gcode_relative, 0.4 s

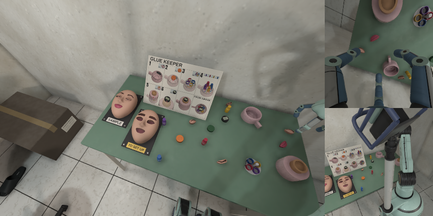R 503 -261 183, -1 0 -100, 11 99 0, 84, tips 0 -56 147, 41 24 147, -41 24 147. Base. Camera 42 233 707, 55 18 -82, 31 -95 0

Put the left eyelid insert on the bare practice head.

G91 G1 X48.2 Y-44.5 Z-59.4 A0.3 B0.2 C-2.6 S60.8
M100 (thumb) 0.0 12.8 0.0
M100 (index) -6.3 -2.7 0.1
M100 (middle) 6.3 -2.7 0.1
